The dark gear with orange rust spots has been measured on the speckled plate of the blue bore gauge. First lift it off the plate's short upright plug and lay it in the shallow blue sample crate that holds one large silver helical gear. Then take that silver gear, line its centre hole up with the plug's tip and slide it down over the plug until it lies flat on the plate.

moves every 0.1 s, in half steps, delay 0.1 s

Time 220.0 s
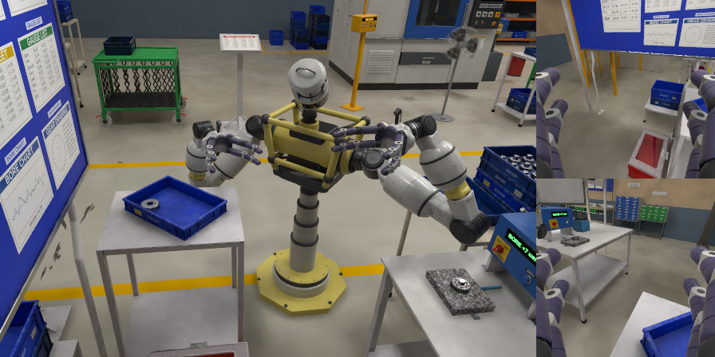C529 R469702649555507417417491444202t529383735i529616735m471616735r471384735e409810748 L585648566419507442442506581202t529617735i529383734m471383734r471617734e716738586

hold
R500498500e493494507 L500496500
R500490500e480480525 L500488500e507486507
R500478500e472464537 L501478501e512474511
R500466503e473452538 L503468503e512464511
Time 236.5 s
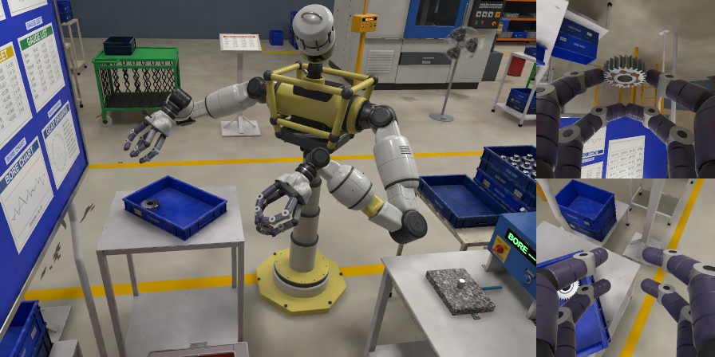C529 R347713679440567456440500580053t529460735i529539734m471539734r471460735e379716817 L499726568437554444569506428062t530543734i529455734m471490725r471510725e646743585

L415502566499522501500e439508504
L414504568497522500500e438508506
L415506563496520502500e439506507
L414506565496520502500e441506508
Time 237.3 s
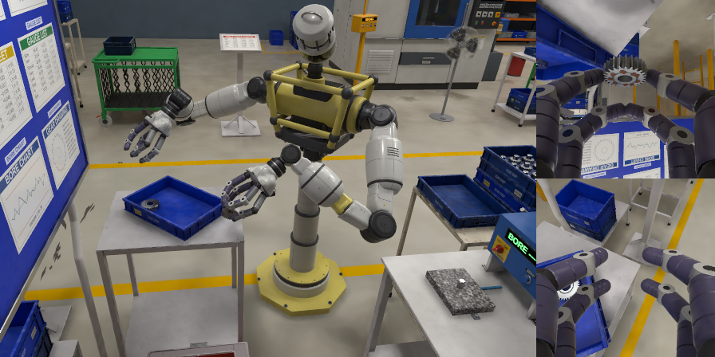C529 R347713679440567456441500580053t529460735i529539734m471539734r471460735e379716817 L461729596425554461546500411062t530543734i529455734m471490725r471510725e615743588

L409502558508522485500e408468500
L411504559508522483500e401462505
L411506559508520483500e400460512
L408506559506518481500i501549482e395458518
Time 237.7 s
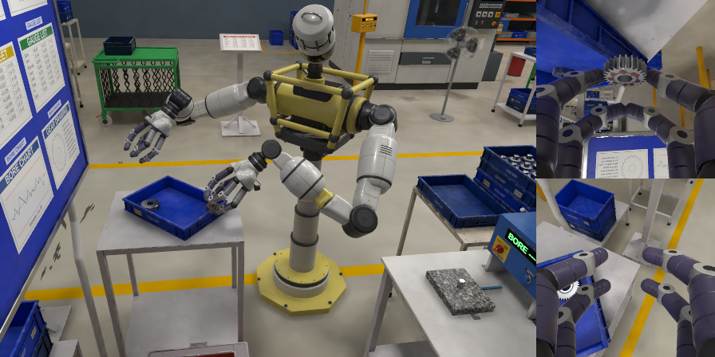C529 R347713679440567456441500580053t529460735i529539734m471539734r471460735e379716817 L442731609427564476531500405062t530543734i529455734m471490725r471510725e593735589

L413506556505514483500i501549482e396458525
L419504553506510484500i501549482e402460530
L428502546505506488500i501549482e417464532
L441502538502504491500i501549482
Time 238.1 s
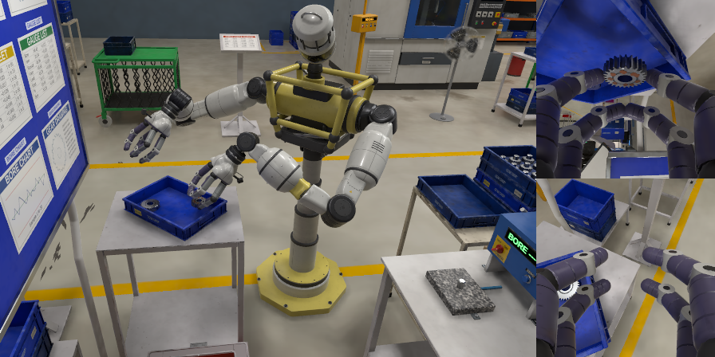C529 R347713679440567456441500580053t529460735i529539734m471539734r471460735e379716817 L423734621435575485523500403062t530543734i529455734m471490725r471510725e572726595

L456502528i502549482
L470502521i502549482
L484500512501500501500i502549482
Li502549482
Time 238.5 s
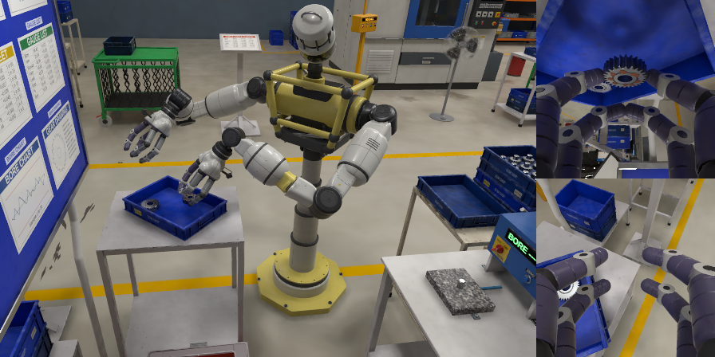C529 R347713679440567456440500580053t529460735i529539734m471539734r471460735e379716817 L415735628438577486521499402062t530543734i529455734m471490725r471510725e564724600

L500498497t499467489i502549482
Li502549482
Li502549482
L500506500i502549482
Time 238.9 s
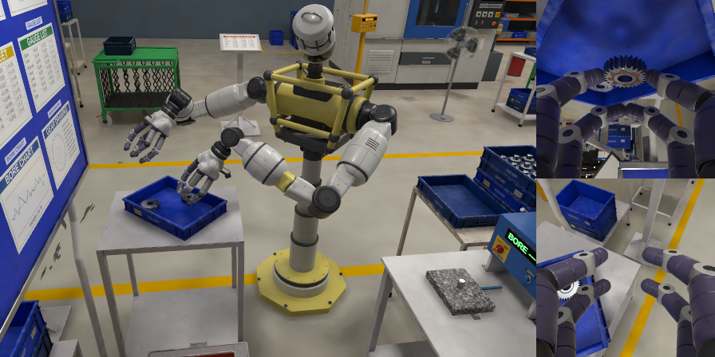C529 R347713679440567455440500580053t529460735i529539734m471539734r471460735e379715817 L414735627437577486521500402062t529543734i529455734m471490725r471510725e565724600

L501520499i502549482
L503536500i502549482
L503544500i502549482
L503546500i502549482
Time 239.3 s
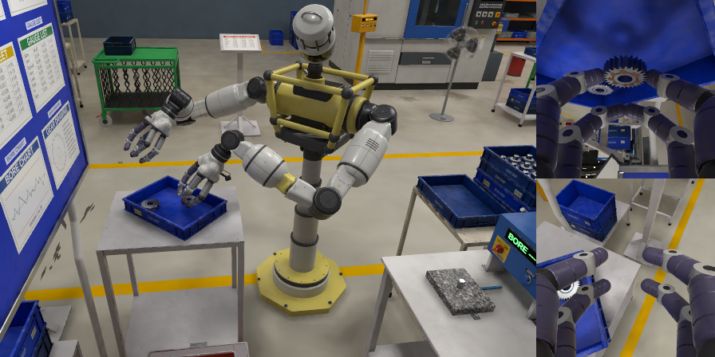C529 R347713679441567455440500580053t529460735i529539734m471539734r471460735e379715817 L414739627437577486521500402062t529543734i529455734m471490725r471510725e566726600

L503544500i502549482
L500536500i502549482
L500528500i502549482
L501522501i502549482
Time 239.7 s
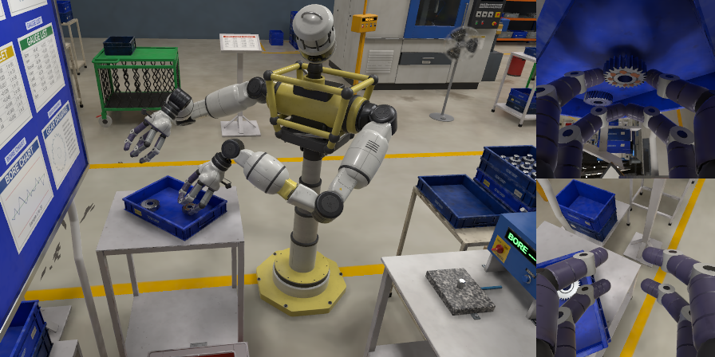C529 R347713679440567455440500580053t529460735i529539734m471539734r471460735e379715817 L414749627437576486521500402062t529543734i529455734m471490725r471510725e569732602

L501518501i502549482
L501512501t500483496i501526494m500506498r500494498
Lt500499500i500501500m500501500r500499500
L500504500t500502500i500498500m500498500r500502500
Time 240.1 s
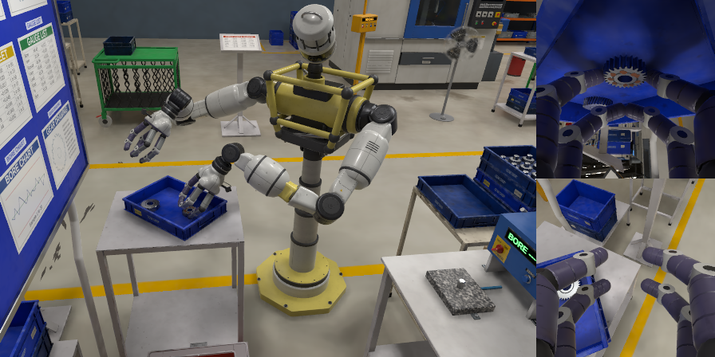C529 R347713679440567455440500580053t529460735i529539734m471539734r471460735e379715817 L414752627437576486521500402063t529543735i529455734m471489725r471510725e570733602

Lt500504500i500496500m500496500r500504500
Lt500510500i500490500m500480504r500520504
Lt500518499i500482500m500465507r500536507
Li500481499m500466507r500535507
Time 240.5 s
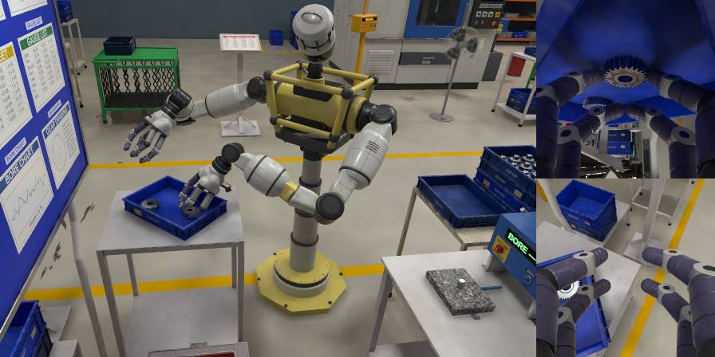C529 R347713679440567455440500580053t529460735i529539734m471539734r471460735e379715817 L414752627437577487521500402077t529551735i529449734m471477728r471522728e570733602

Lt500504500i500483500m500476505r500524505
Lt500494500m500488502r500512502
Li500494500m500494501r500506501
Li500498500
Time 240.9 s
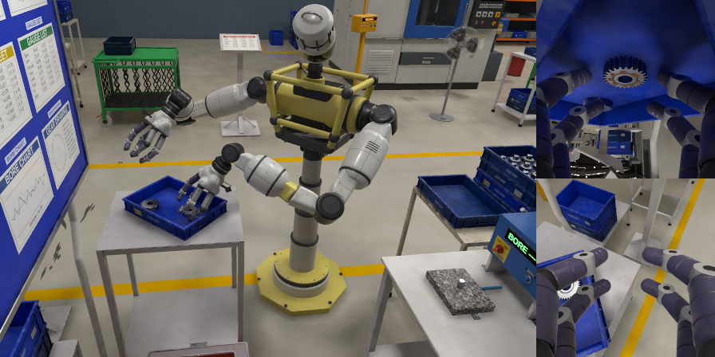C529 R347713679440567455440500580053t529460735i529539734m471539734r471460735e379715817 L414753627437577487521500402100t529558734i529432734m471447734r471553734e570733602

Li500509500m500498500
Li500512500r500501500
Li500512500
Lt500494499i500506500m500508499r500492499
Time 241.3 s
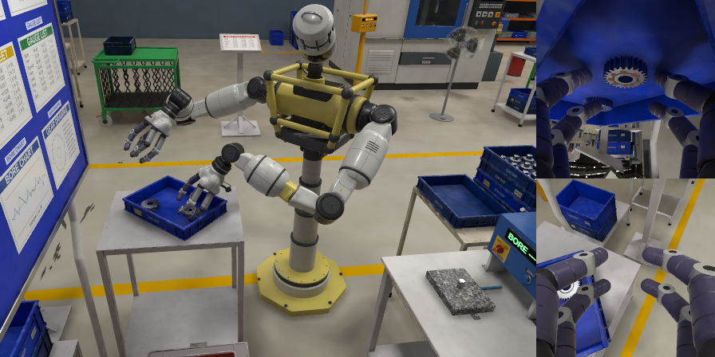C529 R347713679440567455440500580053t529460735i529539734m471539734r471460735e379715817 L414753628437577487521501402092t529556734i529439734m471445734r471555734e570733602

Lt500486498i500513499m500519497r500481497
Lt500485498i500516498m500520497r500480497
Lt500506501i500502500m500492501r500508501
Lt500512502i500494502m500484503
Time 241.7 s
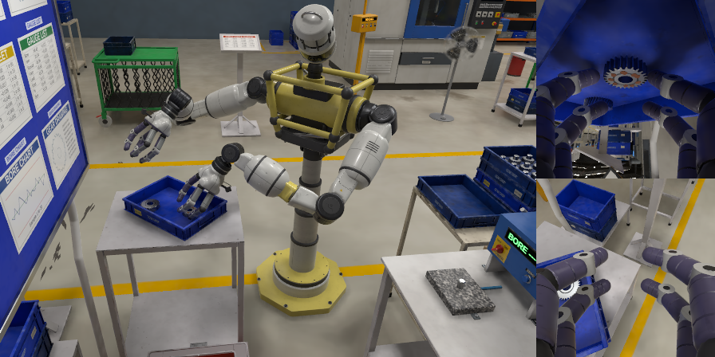C529 R347713679440567455440500580053t529460735i529539734m471539734r471460735e379715817 L414753627437577487521500402067t529544733i529452733m471462732r471538732e570733602

Lt500514502i500491502
Lt500509501i500493502
Lt500501500i500493501
Rt500488500i500512500m500512500r500488500 L500494500t500498500
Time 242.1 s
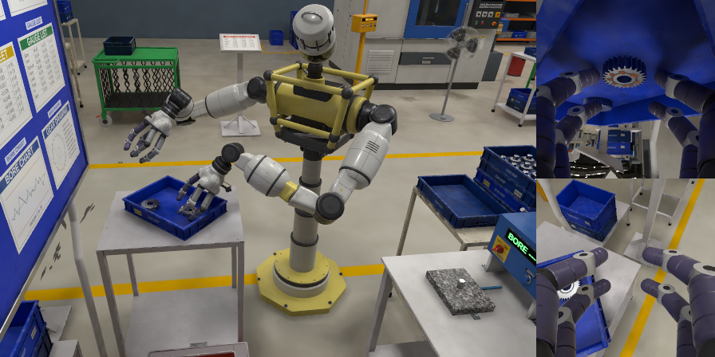C529 R347713679440567455440500580053t529460735i529539734m471539734r471460735e379715817 L414753627437577487521500402088t529560735i529446734m471445735r471555734e570733602

Rt500476500i500524500m500524500r500476500 L500476500t500496500i500494501
R505502491t500467500i500534500m500534500r500466500 L499456501i500499501
R516506479t500464500i500537500m500537500r500463500 L499440501i500502500
R525514463504498501500t500473500i500529500m500529500r500471500 L501438499i500503499
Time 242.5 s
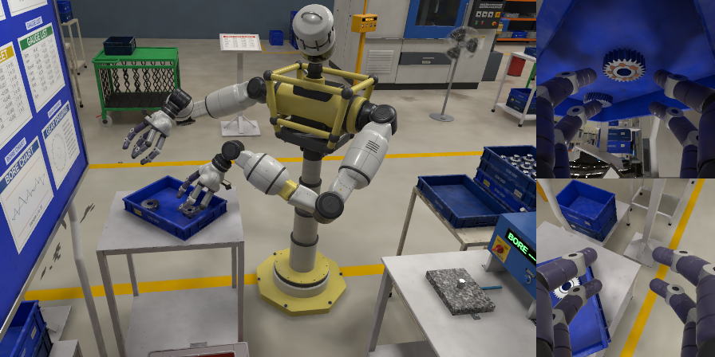C529 R347713679441567455440500580099t529437735i529561735m471561735r471439735e379716817 L414748627437576486521500402090t529556735i529441735m471445735r471555734e569731601

R532518450508494500500e489502441 L504436493i500503499
R536518443511492494500r500494499e483488430 L517442478500496503500t500507500i500495500m500492500r500508501
R538518440516490485500 L533446455500492508500i500494500
R537518439520488478500e486486400 L551460435498488511500r500507500
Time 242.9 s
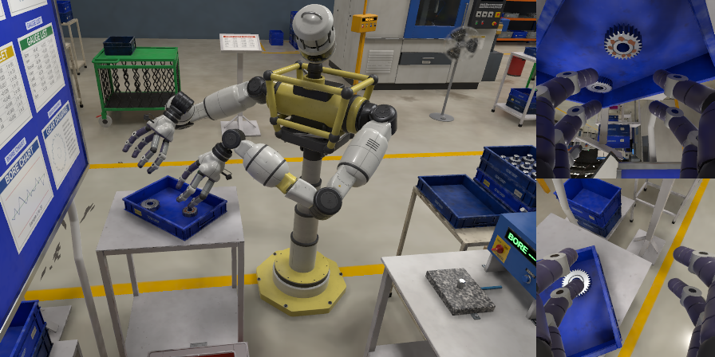C529 R354717669443570457437497578153t529410735i529589735m471589735r471411735e377716805 L416734626437576485523500403088t529557735i529443735m471443735r471556734e567725599

R535518438524488473500e479462405 L557466425494484513500
R533516443524488473500e475442418 L560474422491482513500
R533516446523488472500e478438429 L560476422491482510500e562504465
R530518446521488471500e483438433 L560478422492484506500
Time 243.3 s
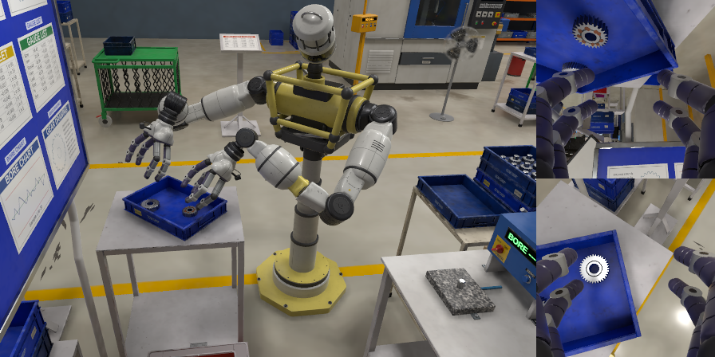C529 R363722655461586468430495571154t529410735i529590735m471590735r471411734e372706781 L429725608432568474535498406099t529562735i529438735m471437735r471563735e582728590

R530520446520488472500e487438434 L560474419494484503500
R531522445521486474500e491440430 L561476421499484501500
R530522446521488474500e497442429 L553476427503486500500
R530526446521488474500e501442425 L547478434504488498500
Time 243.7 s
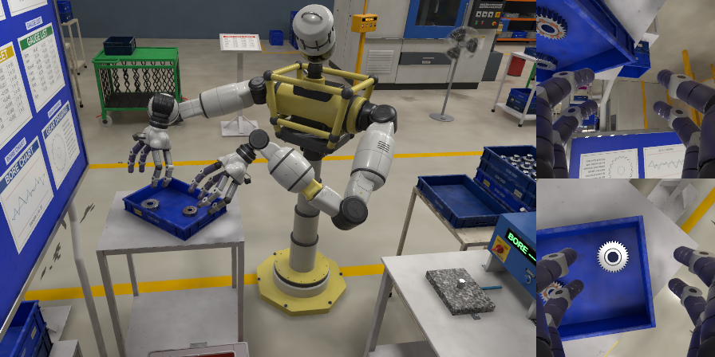C529 R370726646478595479424497565154t529410735i529590735m471590735r471411734e370696769 L440720593433565465544497410099t529563735i529438735m471437735r471563735e590727585

R530530446523488475500e506442422 L540482442504492498500
R529538451520490481500e511452426 L533488457504494498500
R528548452515492487500e511458440 L524488468
R522558464507494493500e507476469 L515492481
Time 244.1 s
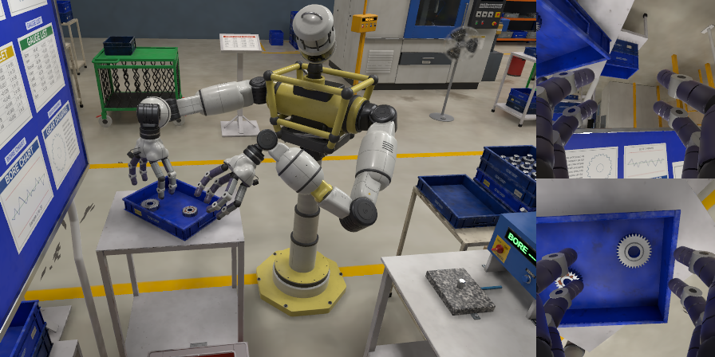C529 R378734634498600499418499557154t529410735i529590735m471590735r471411734e373682747 L450716580435567463550500413099t529563735i529438735m471437735r471563735e599725580

R509560484
R501552499 L500500500
R497542503
R499526501
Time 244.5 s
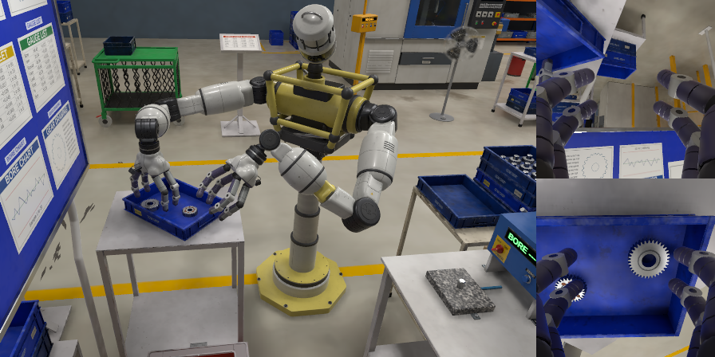C529 R380745631500600502417499556154t529410735i529590735m471590735r471411734e373683745 L451716578435567463550500413099t529563735i529438735m471437735r471563735e599725580

hold
hold
R500500500
hold
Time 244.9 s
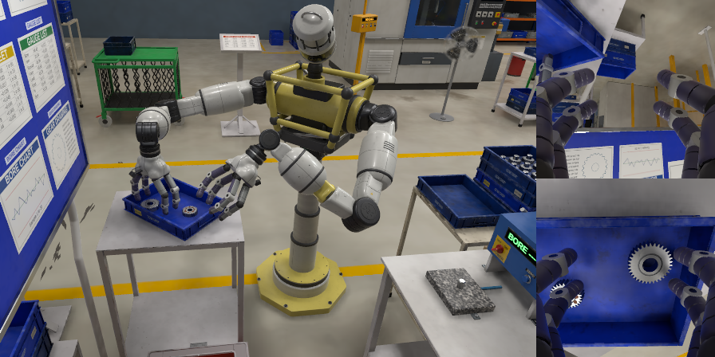C529 R380748631500600500417500556154t529410735i529590735m471590735r471411734e373685747 L451716578436567463550500413099t529563735i529438735m471437735r471563735e599724580

hold
R501510501t500496500i500504500m500504500r500496500
R503522503
R500530503
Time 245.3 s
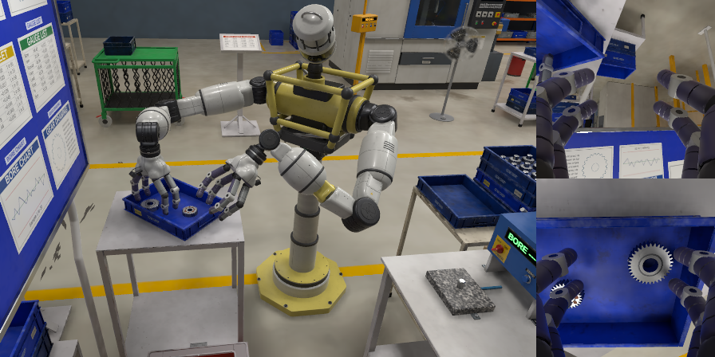C529 R380750631500600500417500556158t529408735i529592735m471592735r471409734e373686748 L451716578436567463550500413099t529563735i529438735m471437735r471563735e599724580

R499530501
R500524500r500499500
R500518500
R500510500
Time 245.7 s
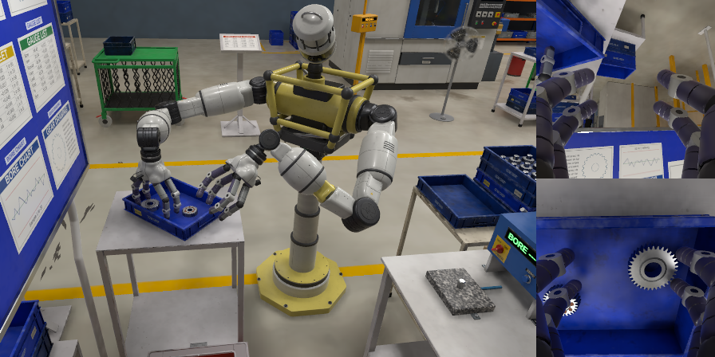C529 R380756631500600500417500556161t529406735i529593735m471594735r471407735e373688748 L451716578436567463550500413099t529563735i529438735m471437735r471563735e599724580

hold
hold
Rt500505500i500496500m500496500r500505500
hold
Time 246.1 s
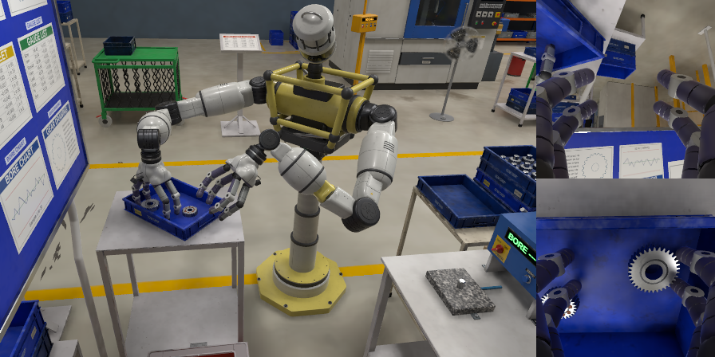C529 R380756631500600500417500556160t529407735i529593735m471593735r471407735e373688748 L451716578436567463550500413099t529563735i529438735m471437735r471563735e599724580

Ri500496500m500501500
Rt500501500i500496501m500495501r500504501
Rt500510501i500481502m500481502r500518502
Rt500522501i500465501m500464501r500534501
Rt500525500i500460499m500459499r500538499
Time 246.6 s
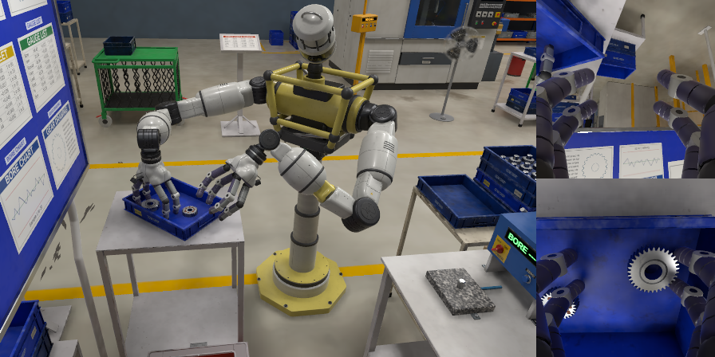C529 R380756631500600500417500556149t529413735i529588735m471588735r471416735e373688749 L451716578436567463550500413099t529563735i529438735m471437735r471563735e599724580

Rt500490499i500514498m500513498r500484498
Ri500532498m500532498
Ri500532498m500532498
Rt500495499i500509499m500510499
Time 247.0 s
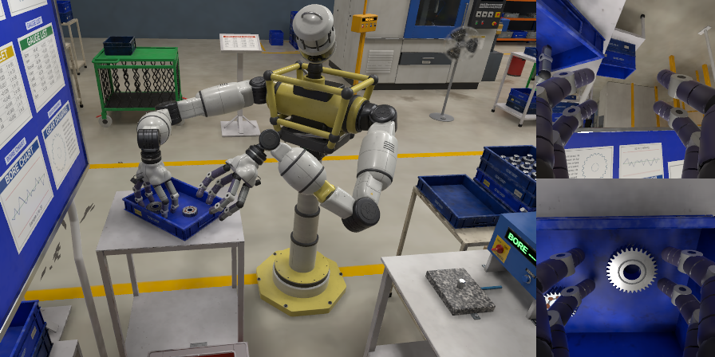C529 R380756631500600500417500556138t529417735i529580736m471580736r471422736e373688748 L451716578436567463550500413099t529563735i529438735m471437735r471563735e599724580

Ri500499500m500499500r500497500 L500500500
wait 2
Rt500505500i500495500m500495500r500505500
hold
Ri500495500m500495500r500505500
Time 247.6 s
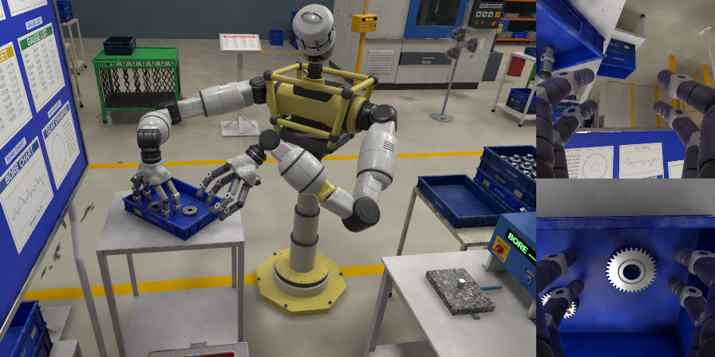C529 R380756631500600500417500556149t529413735i529588735m471588735r471412735e373688748 L451716578436567463550500413099t529563735i529438735m471437735r471563735e599724580

Ri500495501m500495501r500505501
Rt500511501i500481501m500481501r500519501
Rt500501500i500494500m500494500r500506500
R499500501t500509500i500484499m500484499r500516499
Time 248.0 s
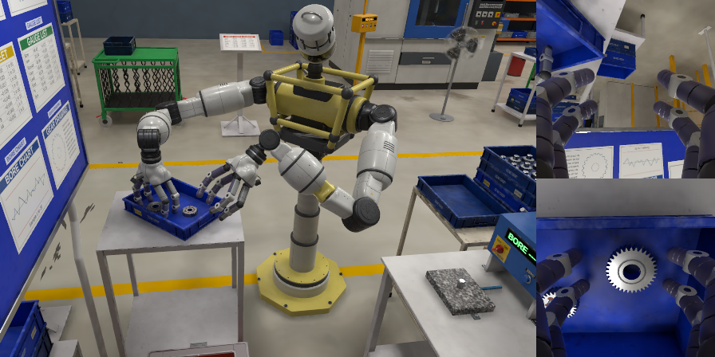C529 R380756631500600500417500556124t529423735i529572735m471572735r471428735e373688748 L451716578436567463550500413099t529563735i529438735m471437735r471563735e599724580

Rt500499499i500505499m500505499r500495499
R499500501t500506500i500499500m500499500r500500499
R497500500t500501500i500503500m500503500r500497500
R496500502t500505500i500495500m500495500r500505500
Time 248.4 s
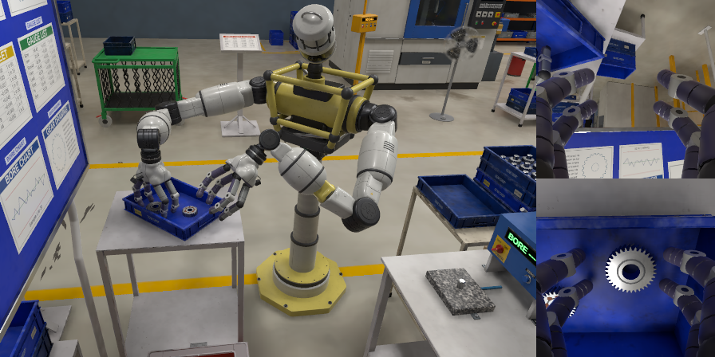C529 R380756632500600500417500556121t529426735i529572735m471572735r471428734e373688749 L451716578436567463550500413099t529563735i529438735m471437735r471563735e599724580

Rt500505500
R497500503t500510500i500490500m500490500r500510500
R497500503t500510500i500495500m500495500r500505500
R494500503t500509500i500490500m500491500r500510500
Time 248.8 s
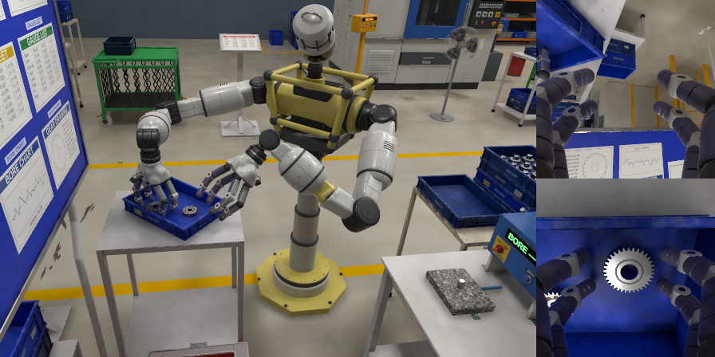C529 R379756632500600500417500556103t529436735i529564735m471564735r471436734e373688749 L451716578436567463550500413099t529563735i529438735m471437735r471563735e599724580

R494500503i500495500m500495500r500505500
R494500503t500510500i500490500m500490500r500510500
R494500503t500504499i500495499m500495499r500505499
R493500505t500514498i500480497m500480497r500520497
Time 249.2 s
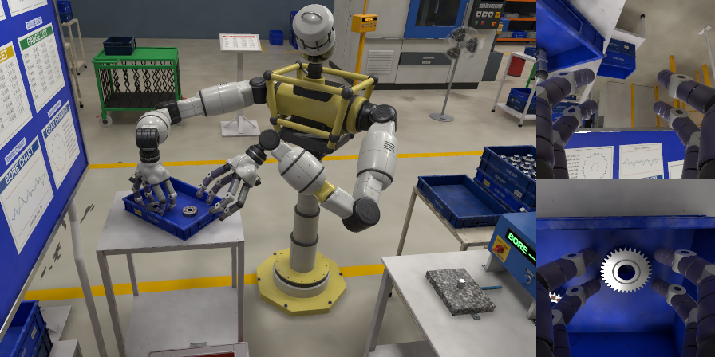C529 R378756633500600500417500556087t529444735i529557735m471557735r471444735e373688750 L451716578436567463550500413099t529563735i529438735m471437735r471563735e599724580

R496502504t500505500i500495500m500495500r500505500
R499504501t500500501i500500501m500500501r500500501
R500504500t500499501i500504501m500504501r500496501
hold
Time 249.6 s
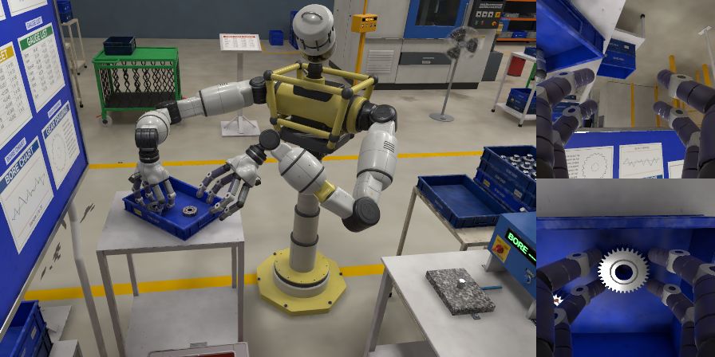C529 R377757633500600500417500556075t529449735i529550734m471550734r471450734e372688751 L451716578436567463550500413099t529563735i529438735m471437735r471563735e599724580

Rt500505500i500495500m500495500r500504500
Rt500505500
Rt500501500r500504500
Rt500499500i500496500m500495500r500504500
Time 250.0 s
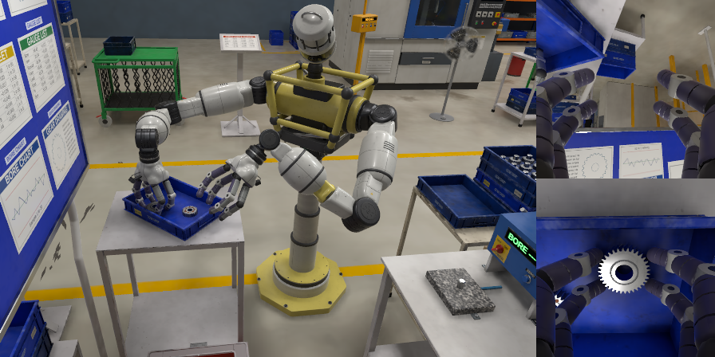C529 R377757633500600500417500556068t529452735i529545734m471545734r471454734e372688750 L451716578436567463550500413099t529563735i529438735m471437735r471563735e599724580

Ri500496500r500504500
Ri500496500m500496500r500499500
Ri500496500m500496500r500499500
Rt500506499i500493499m500492499r500508499
Rt500519495i500477493m500476493r500527493
Rt500530491i500462486m500462486r500542486
Rt500532490i500458484m500457484r500545484
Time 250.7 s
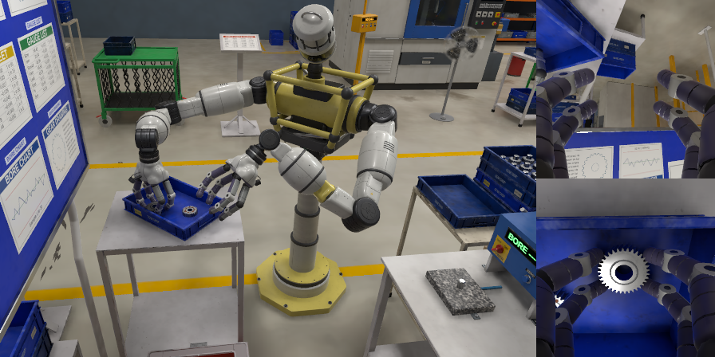C529 R377757633500600500417500556061t530454734i529540734m471540734r471456734e372688751 L451716578436567463550500413099t529563735i529438735m471437735r471563735e599724580

Rt500530491i500458484m500458484r500543485
hold
hold
R501482501
R504464504
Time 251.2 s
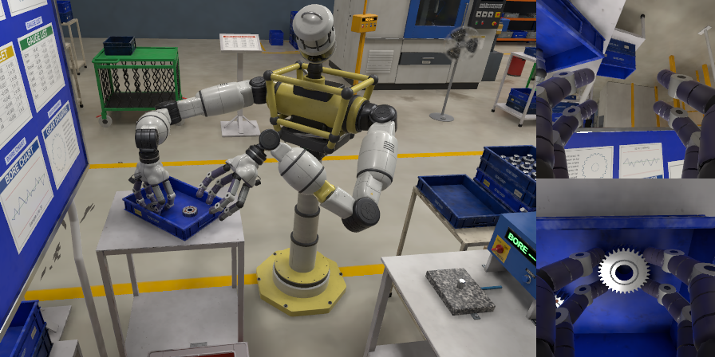C529 R377757633500600500417500556060t530455734i529540734m471540734r471457734e372688750 L451716578436567463550500413099t529563735i529438735m471437735r471563735e599724580

R515450513500502500500
R527452527500504500500
R533480532500506500500
R531508531
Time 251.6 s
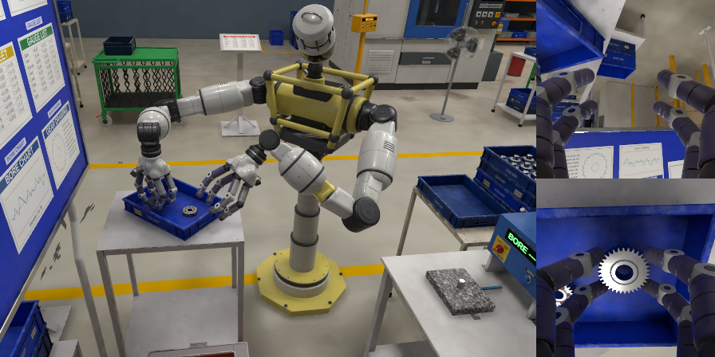C529 R381749637499600499418500558060t530455734i529540734m471540734r471457734e371686754 L451716578436567463550500413099t529563735i529438735m471437735r471563735e599725580

R521526522503502497500
R509524508
R501516501
R503512500
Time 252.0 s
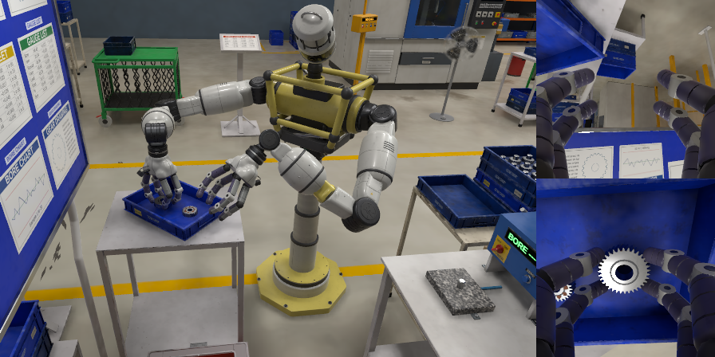C529 R385755641500600500419500559060t530455734i529540734m471540734r471457734e371688757 L451716578436567463550500413099t529563735i529438735m471437735r471563735e599725580

R500508500
R500510500t499522494i500467489m500468489r500532490
Rt500508498i500489497m500489497r500511497
Rt500499500i500501500m500501500r500499500
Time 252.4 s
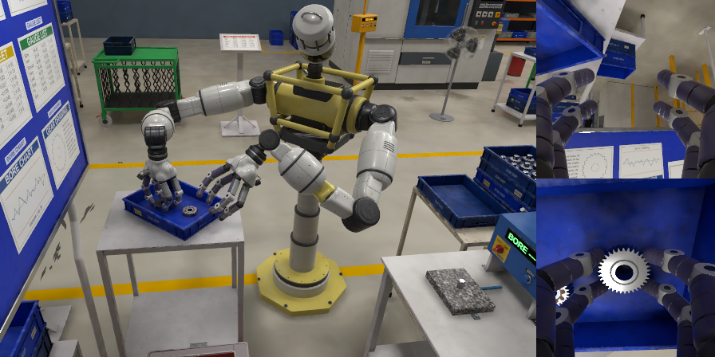C529 R385757641500600500419500559060t530455734i529540734m471540734r471457734e371689757 L451716578436567463550500413099t529563735i529438735m471437735r471563735e599724580

Rt500497500i500503500m500503500r500497500
Rt500495500i500504500m500504500r500495500
R500502500t499494500i500509500m500509500r500494500
Ri500509500m500509500
